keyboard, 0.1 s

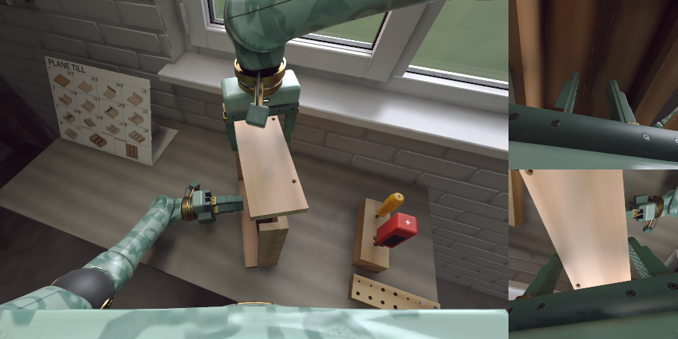R 12 325 296, 3 100 0, -98 3 -18, 90. L -43 602 303, 99 -1 12, -1 -100 -1, 38. Base. Head 0 55. Camera 704, 0 82 57, 100 0 0

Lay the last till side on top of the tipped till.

R> a2 f15 w2 e1 x10
